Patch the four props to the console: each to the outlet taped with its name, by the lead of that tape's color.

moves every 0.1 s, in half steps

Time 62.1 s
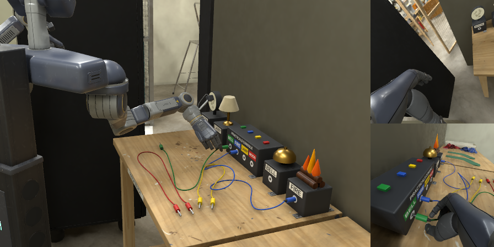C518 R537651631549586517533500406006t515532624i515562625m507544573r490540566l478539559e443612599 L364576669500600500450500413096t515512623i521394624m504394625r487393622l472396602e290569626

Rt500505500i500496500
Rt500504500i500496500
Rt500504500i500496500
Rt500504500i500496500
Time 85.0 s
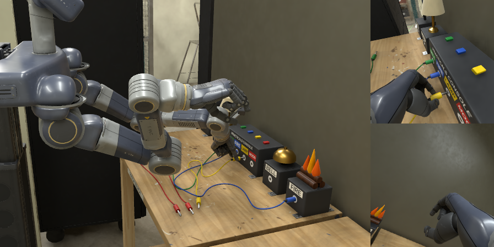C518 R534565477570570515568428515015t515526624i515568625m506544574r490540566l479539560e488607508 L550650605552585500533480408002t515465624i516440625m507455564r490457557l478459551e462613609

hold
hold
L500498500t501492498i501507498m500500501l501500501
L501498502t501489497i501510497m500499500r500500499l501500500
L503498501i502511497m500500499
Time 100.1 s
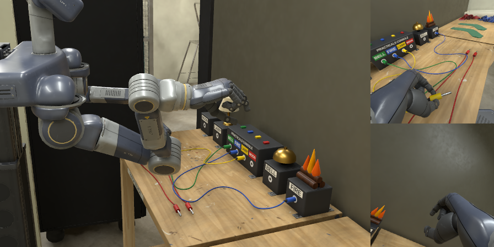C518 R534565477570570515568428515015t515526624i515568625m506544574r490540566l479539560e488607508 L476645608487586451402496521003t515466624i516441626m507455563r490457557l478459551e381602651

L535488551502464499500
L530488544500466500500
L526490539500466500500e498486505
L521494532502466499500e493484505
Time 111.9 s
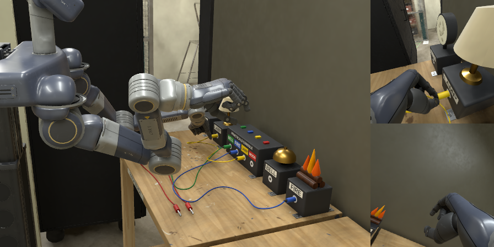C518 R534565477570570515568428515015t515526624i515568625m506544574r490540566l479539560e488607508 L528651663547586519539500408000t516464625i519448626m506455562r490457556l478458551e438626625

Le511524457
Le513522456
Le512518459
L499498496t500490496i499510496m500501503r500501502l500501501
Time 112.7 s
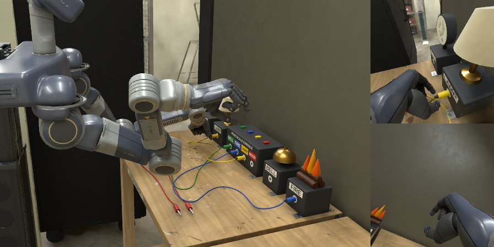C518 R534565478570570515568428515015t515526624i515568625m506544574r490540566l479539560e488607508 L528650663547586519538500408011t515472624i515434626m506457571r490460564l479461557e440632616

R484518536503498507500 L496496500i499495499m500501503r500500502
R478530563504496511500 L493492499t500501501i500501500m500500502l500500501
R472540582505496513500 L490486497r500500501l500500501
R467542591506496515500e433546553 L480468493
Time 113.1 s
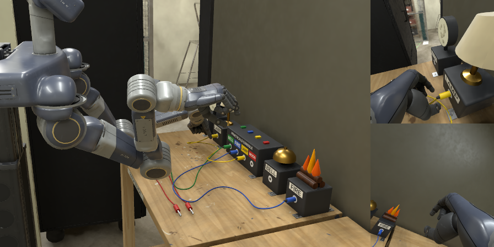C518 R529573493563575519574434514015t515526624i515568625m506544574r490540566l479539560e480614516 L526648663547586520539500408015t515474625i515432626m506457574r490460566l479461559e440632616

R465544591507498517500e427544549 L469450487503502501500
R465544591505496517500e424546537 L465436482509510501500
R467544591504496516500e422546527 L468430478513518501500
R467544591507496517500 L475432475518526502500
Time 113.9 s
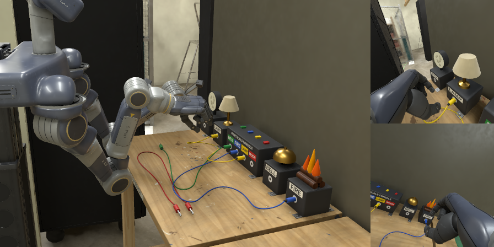C518 R514593534542586529587453513015t515526624i515568625m506544574r490540566l479539560e447632525 L516622654552582523507523403014t515474625i515432626m506457574r490460566l479461560e431636617

R469544590506496515500 L482444477522530502500
R467544591504496516500 L482444477522532502500
R467544591505496517500e455512496 L483442479522532502500
R467544591507496517500e459508499 L483442479522530502500
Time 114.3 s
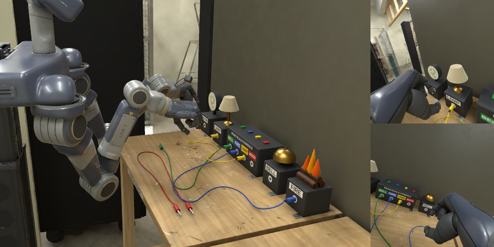C518 R507603555530589533592464514015t515526624i515568625m506544574r490540566l479539560e436636523 L513609650556579524484539410014t515474625i515432626m506457574r490460566l479461560e426638618

R467546591507496517500 L482444477522530502500
R469546590507496517500 L482444477522530502500
R469544590506496515500 L482442477522530502500
R469544590506496515500 L482442477522530502500e485488527
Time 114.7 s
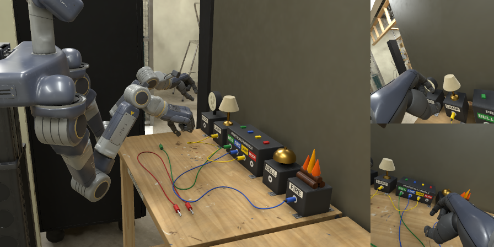C518 R500614575518591537595474515015t515526624i515568625m506544574r490540566l479539560e430637523 L509597645560576524464553423014t515474625i515432626m506457574r490460566l479461560e423637621

R467544591506496515500 L482442477522532500500e487484531
R467544591506498515500 L480442478522532502500e489482532
R467544591506498515500 L480442478522530502500e493478535
R467544591507496512500 L482442477522530502500e493472537
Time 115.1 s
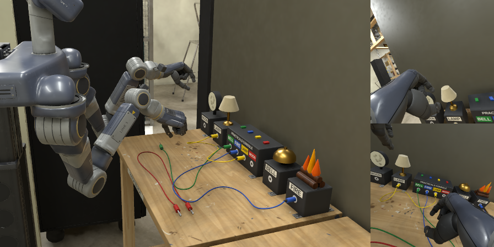C518 R493624596507591541597485516015t515526624i515568625m506544574r490540566l479539560e427636526 L505585641565573522447564444014t515474625i515432626m506457574r490460566l479461560e421633629

R467546591507496512500 L482444477520530503500e492470540
R469544590505498513500 L482442477520532503500
R469544590505498513500 L482442477522532502500
R467544591507496512500 L483444479522530500500
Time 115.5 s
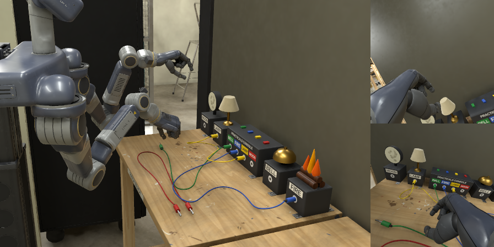C518 R486634617497589545598494518015t515526624i515568625m506544574r490540566l479539560e425632530 L502573636568571519436570469014t515474625i515432626m506457574r490460566l479461560e420625638

R467544591506496510500 L484448481518528502500
R470542587504498511500 L487460484513522501500
R473538579504498511500 L490472487511514500500
R479528560506498509500 L494486491
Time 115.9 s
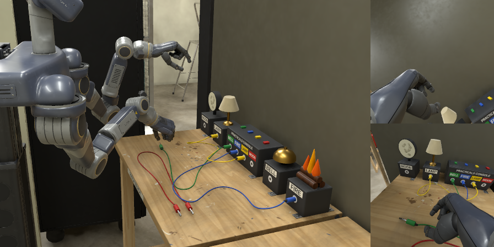C518 R479644636489588547598502520015t515526624i515568625m506544574r490540566l479539560e426625537 L500565634570569516432572485014t515474625i515432626m506457574r490460566l479461560e419618643

R486518540504498505500 L498494494
R495508519 L499498496500502500500
L499498496
R499498496
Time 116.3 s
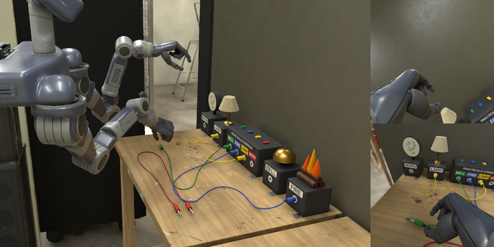C518 R478646640487587548598503521015t515526624i515568625m506544574r490540566l479539560e427623540 L500565634570570515432572486014t515474625i515432626m506457574r490460566l479461560e419618644

hold
R497498497501500502500
R499498498
L499498496
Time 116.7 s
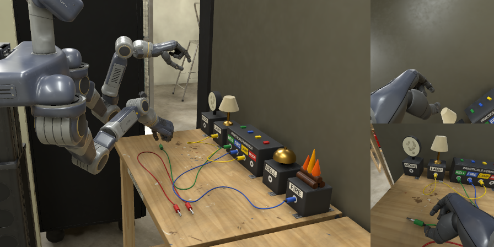C518 R478646640487587548598504521015t515526624i515568625m506544574r490540566l479539560e427623540 L500565634570570515432572486014t515474625i515432626m506457574r490460566l479461560e419618644

L498498494
hold
hold
hold
R494508513
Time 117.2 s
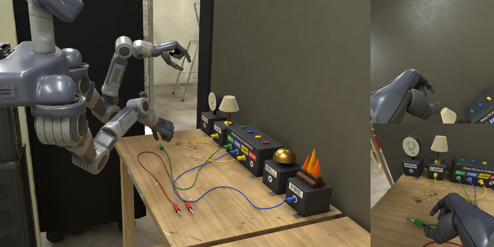C518 R478646640487587548598504521015t515526624i515568625m506544574r490540566l479539560e427623540 L500565633570570515432572486014t515474625i515432626m506457574r490460566l479461560e419618644

R492518529
R493528535
R495538530
R496540517
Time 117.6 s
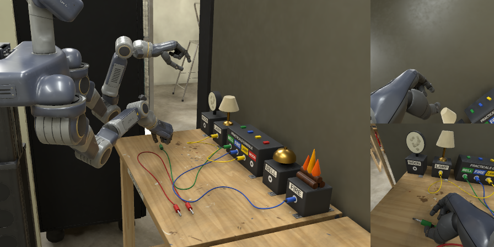C518 R477652647487587548598504521015t515526624i515568625m506544574r490540566l479539560e430618543 L500565633570570515432572486014t515474625i515432626m506457574r490460566l479461560e419618644

R498538505
R497528499
R499518496
hold
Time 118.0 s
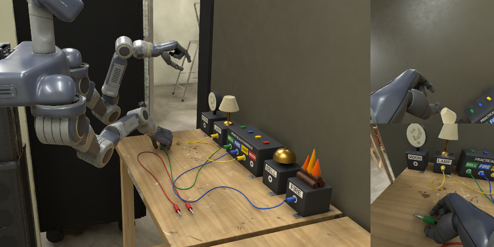C518 R476658648487586548598503521015t515526624i515568625m506544574r490540566l479539560e431618543 L500565633570570515432572486014t515474625i515432626m506457574r490460566l479461560e419618644

hold
hold
Rt500505500i499496500
hold
R497502497i500495500
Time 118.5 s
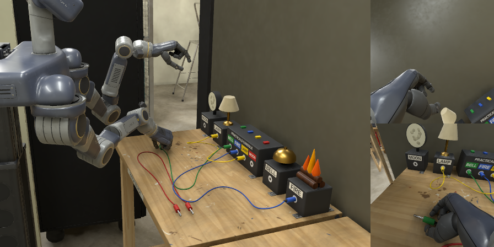C518 R477658648487586549598503521010t515530624i515566626m506544574r490540566l479539560e431618542 L500565633570570515432572486014t515474625i515432626m506457574r490460566l479461560e419618644

Rt500504500i500494500
Rt500504500i501494500
Ri501494500
Rt500504500i501493500
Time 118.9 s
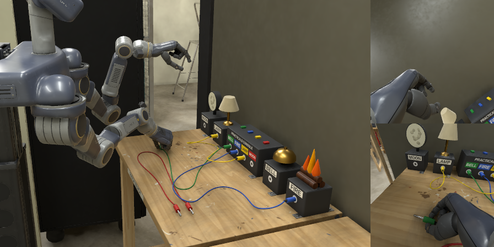C518 R477658648487586549598503521004t515533624i516561626m506544575r490540566l479539560e431618542 L500565633570570515432572486014t515474625i515432626m506457574r490460566l479461560e419618644

Rt500502499i500495498l500500499
Rt501509497i501490496m500500498r500501498l500500498
Rt501515495i502486494m500500497r500500497l500500497
R497496497t502517495i503486495r500500497l501500497
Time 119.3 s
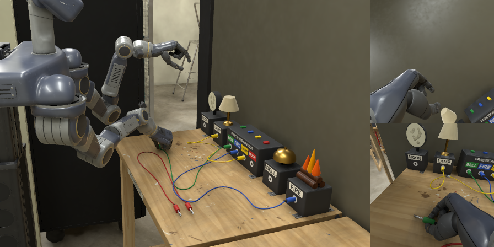C518 R476659648487586549598503521003t515533624i516558625m506544573r490540565l479539558e431618543 L500565633570570515432572486014t515474625i515432626m506457574r490460566l479461560e419618644

R497484497m500500497r500500497
R499462496501506502500t502513496i502488496m500500497r500500497l501501497
R500440496500514504500t501508497i500492497m500500497r500500497e490474517
R507438486501522508500t501506498i500494498m500500497r500500497l500500498
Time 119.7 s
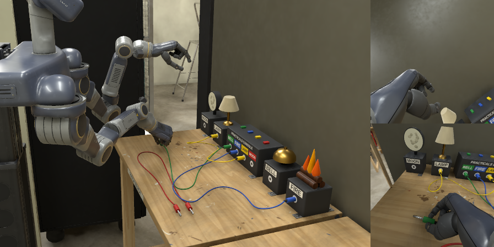C518 R477652648488586549599505516002t515534624i516559625m506544570r490540561l479540555e429616544 L500565633570570515432572486014t515474625i515432626m506457574r490460566l479461560e419618644

R519452471503528512500m500500497r500500497l500500498
R532470457504534511500m500500497r500501498l500501498
R541484447506534510500m500500497
R544494444507534512500t502508498i501493498m500500497l500501499
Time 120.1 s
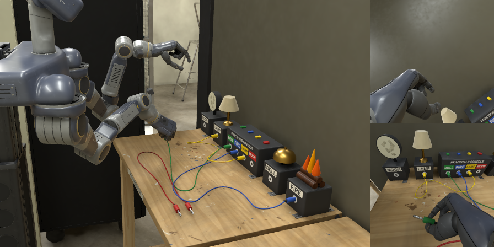C518 R483644640493584554599513493003t515534624i516559625m506544566r490541558l479540553e428617544 L500565633570570515432572486014t515474625i515432626m506457574r490460566l479461560e419618644

R546498443509534512500t502507498i501494498r499501499l500501499
R544498444509534512500
R544496444507534512500i500494498r499501499
R544494444506534510500
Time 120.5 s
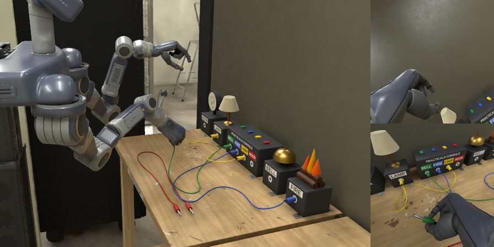C518 R494644628500580560592523469003t516534624i516559625m506544564r490542557l479541552e429620541 L500565633570570515432572486014t515474625i515432626m506457574r490460566l479461560e419618644

R544496444508534510500t501507498r500501500
R544498444509534512500
R544496444507534512500
R544496444507534512500e507494506
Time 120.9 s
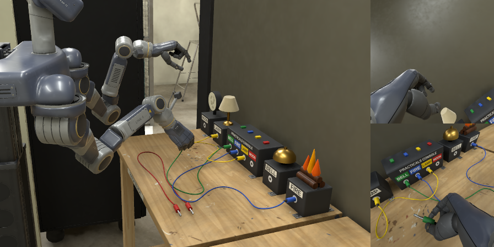C518 R504643616510576564579533448003t516534624i516559625m506544564r490542557l479541552e431622540 L500565633570570515432572486014t515474625i515432626m506457574r490460566l479461560e419618644

R543496446508534510500
R543494446508534510500
R545494445507534512500
R545496445507534512500
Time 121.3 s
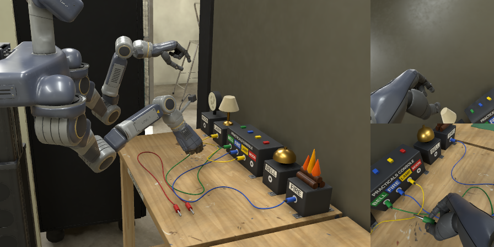C518 R515642605520574565560543433003t516534624i516559625m506544564r490542557l479541552e433620541 L500565633570570515432572486014t515474625i515432626m506457574r490460566l479461560e419618644

R542496444506534510500
R542496444508534510500
R543496446509534512500
R545496441509534512500
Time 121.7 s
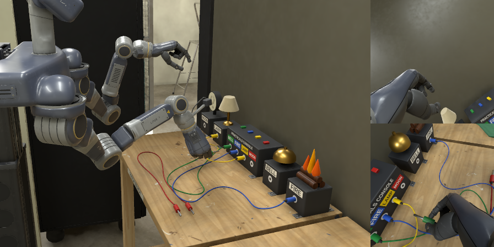C518 R525642593530572563537552423003t516534624i516559625m506544564r490542557l479541552e438618542 L500565633570570515432572486014t515474625i515432626m506457574r490460566l479461560e419618644

R551496432506532510500
R553498421505528507500
R553500412503520503500
R551502406501514502500
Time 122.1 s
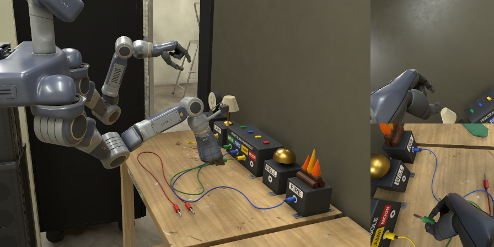C518 R537641577539571558518556419003t516534624i516559625m506544564r490542557l479541552e444618540 L500565633570570515432572486014t515474625i515432626m506457574r490460566l479461560e419618644

R551504406500510500500e529504486
R549504407500508500500
R551504411500506500500
R549510429
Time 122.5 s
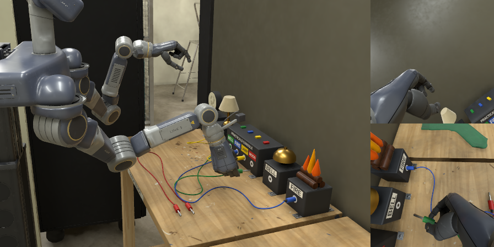C518 R548643557542572556512556418003t516534624i516559625m506544564r490542557l479541552e451619537 L500565633570570515432572486014t515474625i515432626m506457574r490460566l479461560e419618644

R548518457499492498500
R542522487499484498500
R535522507500480500500
R526520518500482500500t500507498
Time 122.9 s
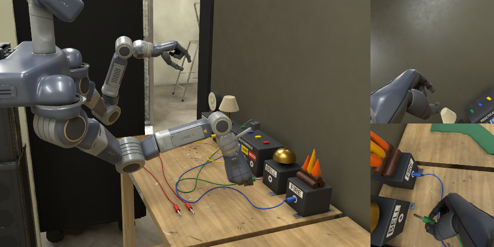C518 R558647553536572559520556420003t516534624i516559625m506544564r490542557l479541552e458618533 L500565633570570515432572486014t515474625i515432626m506457574r490460566l479461560e419618644

R519518516500484500500
R513512510499488498500
hold
R498498501
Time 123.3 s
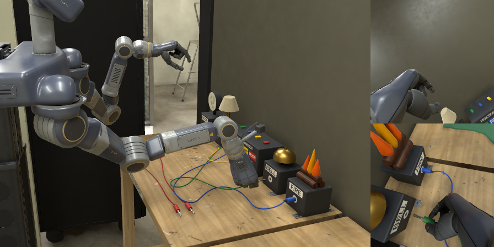C518 R561650556531572562527556422003t515534624i516559625m506544564r490542557l479541552e461617532 L500565633570570515432572486014t515474625i515432626m506457574r490460566l479461560e419618644

R497498499502500499500
hold
hold
R510500503501496502500
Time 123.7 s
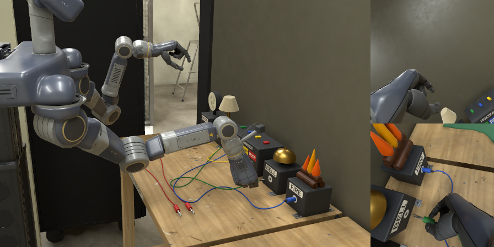C518 R561650556531571563527556422003t515534624i516559625m506544564r490542557l479541552e461617532 L500565633570570515432572486014t515474625i515432626m506457574r490460566l479461560e419618644

R518500508501494502500
R520500507500494500500
R517500504
R514498503
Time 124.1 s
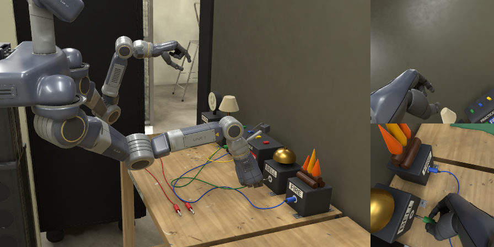C518 R565651558528572564530556423003t515534624i516559625m506544564r490542557l479541552e466614531 L500565633570570515432572486014t515474625i515432626m506457574r490460566l479461560e419618644

R512498504500500500500
R512498502
R512498502
hold
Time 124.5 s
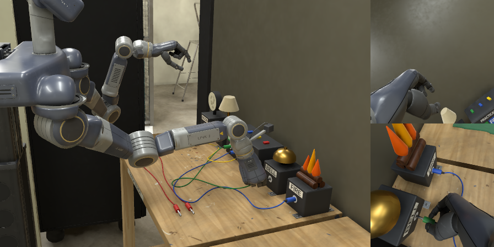C518 R568651559528572564530556423003t515534624i516559625m506544564r490542557l479541552e469612531 L500565633570570515432572486014t515474625i515432626m506457574r490460566l479461560e419618644

hold
hold
hold
R499498498
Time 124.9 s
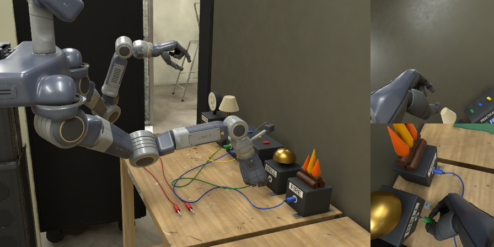C518 R568651559528572564530556423003t515534624i516559625m506544564r490542557l479541552e469611531 L500565633570570515432572486014t515474625i515432626m506457574r490460566l479461560e419618644

Rt501509497i501492498
Rt502512496i502489497r500500499
R502498499m500501499r500501499
R503498501t502512496i502488496
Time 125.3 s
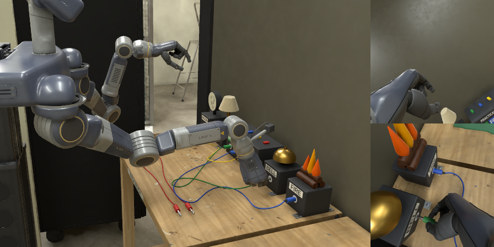C518 R568651559528572564530556423002t515535624i516559626m506544564r490542557l479541552e469611531 L500565633570570515432572486014t515474625i515432626m506457574r490460566l479461560e419618644

R504496500t502513496i502486495r500501499
R507496501t502516495i502484494l500501499
R509496501t503518494i504481493
R507498501t503521492i504479491
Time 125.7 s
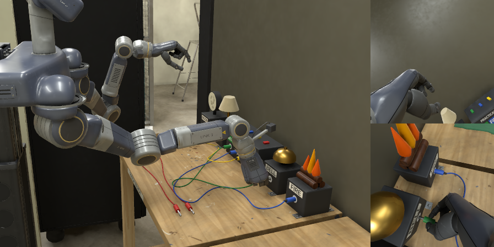C518 R569651560528572564530557423002t515535624i516559626m506545563r490543556l478542551e470610530 L500565633570570515432572486014t515474625i515432626m506457574r490460566l479461560e419618644

R504496500t503523491i504476490
Rt504525489i503474488
hold
hold
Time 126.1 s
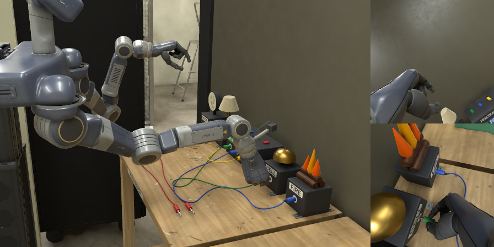C518 R570650560528572564530556423001t515536624i516559625m506545563r490543556l478542551e471609530 L500565633570570515432572486014t515474625i515432626m506457574r490460566l479461560e419618644

Rt502513495i502487495
R499498498t501500500i501500500
R497500499t500498500i501501500
R495502498t500497500i501502500
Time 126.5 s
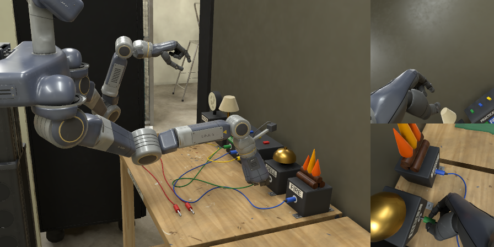C518 R570650560528572564530556423004t514534624i516560626m506545563r490543556l478542551e471610530 L500565633570570515432572486014t515474625i515432626m506457574r490460566l479461560e419618644

R487502494t501497500i501503500
R477504492t500497500i500503500
R475504491t500498500
R477502490m500500501r500499501l500499501
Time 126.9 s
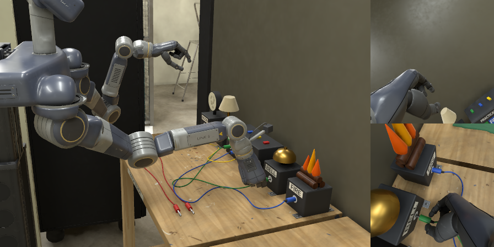C518 R566651559528572564530556423009t515531624i517563626m506545563r490543556l478542551e467613531 L500565633570570515432572486014t515474625i515432626m506457574r490460566l479461560e419618644

R484500493m500499505r500498503l500498503
R494500496i499501500m500500506r500499503l501497504
Rt500499501m500498507r500498506l501498505
Rm500500504r500499505l500499503
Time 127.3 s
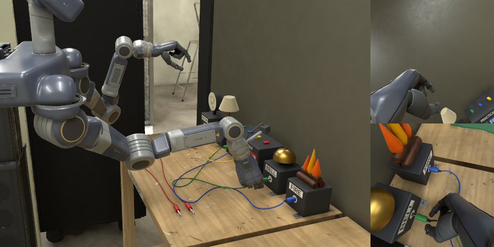C518 R565652558528572564530556423009t515530624i516565626m506544569r490541560l479539555e465614531 L500565633570570515432572486014t515474625i515432626m506457574r490460566l479461560e419618644

Rt500503501i500494500m500499505r500499506l500500505
Rt500506500m500500504
Rt500506500i500493500
Rt500506500i500493500
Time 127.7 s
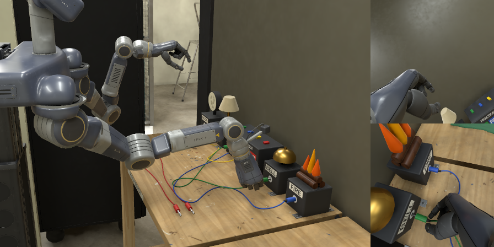C518 R565652558528572564530556423002t515534625i516559626m506543574r490540566l478539559e466614531 L500565633570570515432572486014t515474625i515432626m506457574r490460566l479461560e419618644

Rt500505500i500493500
Rt500506499i501493499
R499498498t501504498
R504498500t501511496i502488496m500500498r500500498l501500498
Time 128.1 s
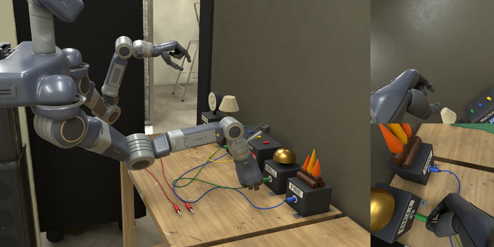C518 R565652558528572564530556423000t515537625i516555626m506543574r490540566l478539560e466614531 L500565633570570515432572486014t515474625i515432626m506457574r490460566l479461560e419618644

R509498501t502516495i503483494m500500497r500500497
R512496504t502517494i503482493m500500497l501500497
R515496505m500500497r500500497
R517494506m500500497r500500497l501500498
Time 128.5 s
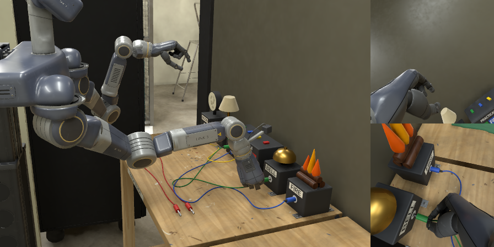C518 R566652559528572563530556423000t513538624i516554626m506543571r490540563l479539557e468613531 L499565633570570515432572486014t515474625i515432626m506457574r490460566l479461560e419618644

R520494507m500500497l501500498
R520496507t503516495m500500497r500500497l500500498
R519494505
R515494505m500500497r500501497l500500498
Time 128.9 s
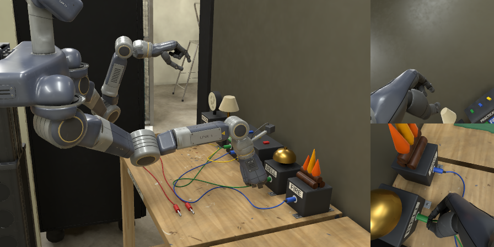C518 R568652560527573563529556423000t513538624i516554626m506544567r490540560l479539554e470610530 L500565633570570515432572486014t515474625i515432626m506457574r490460566l479461560e419618644

hold
Rm500500497r500501498l500501498
hold
R512496502
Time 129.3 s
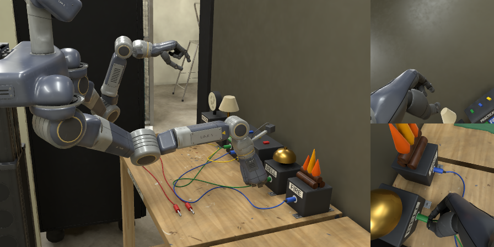C518 R568652560527573563529556423000t513539624i516554626m507544564r490541557l479540552e471610530 L499565633570570515432572486014t515474625i515432626m506457574r490460566l479461560e419618643

R504496499m500501498r499501499l500501499
R496498495
R496498495
Rm500501500r500501499l500501499
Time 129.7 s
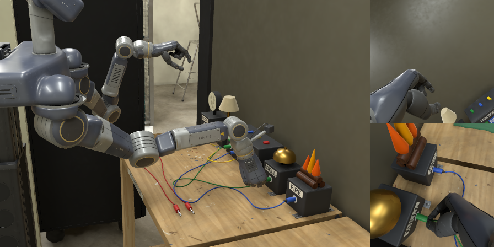C518 R568652560528572563530556423000t514538625i516554626m507545563r490542556l478541551e469612530 L500565634570570515432572486014t515474625i515432626m506457574r490460566l479461560e419618644

hold
hold
Rt503514495i503485494r500501500
Rt502514495
hold
